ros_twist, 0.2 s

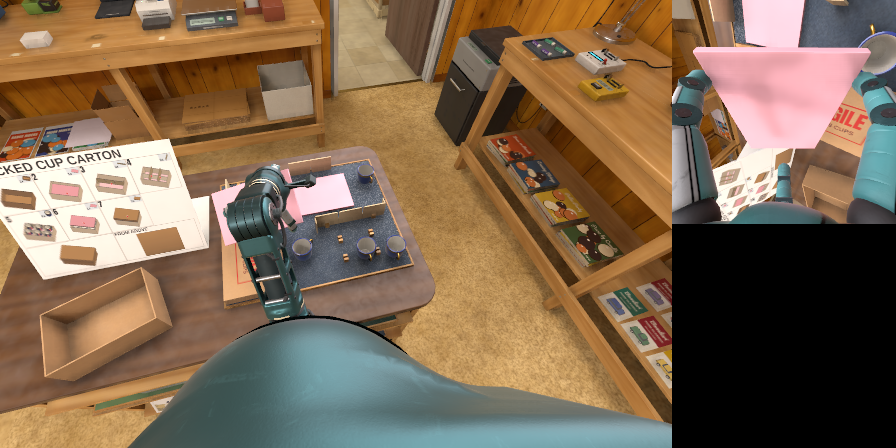R 550 47 174, 47 11 -87, -82 42 -39, 148, tips 0 -88 151, 73 42 151, -79 45 149. Base. Camera 99 -16 729, 54 -13 -83, -23 -97 0

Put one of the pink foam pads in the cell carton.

twist: {linear: {x: -0.117, y: 0.205, z: 0.035}, angular: {x: 0.17, y: -0.45, z: 0.09}}
gripper: {position: 0.144}
thumb: {thumb_x: 0.000, thumb_y: 0.000, thumb_z: 0.000}
index: {index_x: 0.000, index_y: 0.000, index_z: 0.000}
middle: {middle_x: 0.000, middle_y: 0.000, middle_z: 0.000}
cmd_vel: {linear: {x: 0.000, y: 0.000}, angular: {z: 0.00}}
